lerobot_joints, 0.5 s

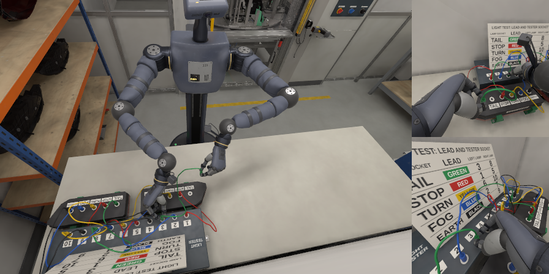R joints 74 26 -86 69 27 -67 133, 763 -191 118, 54 28 -79, 46 -89 0, 0, tips 15 36 124, 16 56 126, 7 45 63, -10 43 56, -22 42 51. L joints 88 31 -99 101 42 -48 115, 608 -15 182, 11 -59 -80, -98 -18 0, 1, tips 14 -35 124, 16 -59 126, 7 -45 63, -10 -43 57, -22 -41 52. Torso joints 744. Base. Camera 966 -74 908, -60 10 -79, 8 99 6
{"right_j1.pos": 73.6, "right_j2.pos": 26.3, "right_j3.pos": -85.7, "right_j4.pos": 69.0, "right_j5.pos": 26.7, "right_j6.pos": -67.1, "right_j7.pos": 133.4, "right_grip.pos": 0, "right_thumb_x.pos": 14.7, "right_thumb_y.pos": 35.8, "right_thumb_z.pos": 124.3, "right_index_x.pos": 16.0, "right_index_y.pos": 55.7, "right_index_z.pos": 125.8, "right_middle_x.pos": 6.6, "right_middle_y.pos": 45.0, "right_middle_z.pos": 62.6, "right_ring_x.pos": -10.4, "right_ring_y.pos": 42.8, "right_ring_z.pos": 56.1, "right_little_x.pos": -21.8, "right_little_y.pos": 42.0, "right_little_z.pos": 51.3, "left_j1.pos": 87.8, "left_j2.pos": 30.5, "left_j3.pos": -98.8, "left_j4.pos": 100.9, "left_j5.pos": 42.3, "left_j6.pos": -48.4, "left_j7.pos": 114.5, "left_grip.pos": 1, "left_thumb_x.pos": 14.3, "left_thumb_y.pos": -35.4, "left_thumb_z.pos": 123.9, "left_index_x.pos": 16.2, "left_index_y.pos": -58.5, "left_index_z.pos": 125.9, "left_middle_x.pos": 6.8, "left_middle_y.pos": -45.2, "left_middle_z.pos": 63.2, "left_ring_x.pos": -10.0, "left_ring_y.pos": -42.8, "left_ring_z.pos": 56.7, "left_little_x.pos": -21.8, "left_little_y.pos": -41.2, "left_little_z.pos": 51.6, "t1.pos": 744.4, "forward.pos": 0.0, "left.pos": 0.0, "turn_left.pos": 0.0}

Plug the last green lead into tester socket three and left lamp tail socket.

{"right_j1.pos": 71.7, "right_j2.pos": 24.9, "right_j3.pos": -85.9, "right_j4.pos": 66.0, "right_j5.pos": 25.7, "right_j6.pos": -65.0, "right_j7.pos": 133.7, "right_grip.pos": 0, "right_thumb_x.pos": 19.6, "right_thumb_y.pos": 71.4, "right_thumb_z.pos": 106.6, "right_index_x.pos": 23.9, "right_index_y.pos": 20.3, "right_index_z.pos": 105.4, "right_middle_x.pos": 6.6, "right_middle_y.pos": 45.0, "right_middle_z.pos": 62.4, "right_ring_x.pos": -10.5, "right_ring_y.pos": 42.8, "right_ring_z.pos": 55.6, "right_little_x.pos": -21.4, "right_little_y.pos": 42.1, "right_little_z.pos": 51.4, "left_j1.pos": 87.8, "left_j2.pos": 30.2, "left_j3.pos": -98.9, "left_j4.pos": 100.0, "left_j5.pos": 42.8, "left_j6.pos": -47.9, "left_j7.pos": 114.0, "left_grip.pos": 0, "left_thumb_x.pos": 16.0, "left_thumb_y.pos": -42.9, "left_thumb_z.pos": 121.7, "left_index_x.pos": 17.2, "left_index_y.pos": -50.6, "left_index_z.pos": 123.5, "left_middle_x.pos": 6.7, "left_middle_y.pos": -45.0, "left_middle_z.pos": 62.5, "left_ring_x.pos": -10.6, "left_ring_y.pos": -42.2, "left_ring_z.pos": 56.1, "left_little_x.pos": -21.4, "left_little_y.pos": -41.7, "left_little_z.pos": 51.2, "t1.pos": 743.9, "forward.pos": 0.0, "left.pos": 0.0, "turn_left.pos": 0.0}
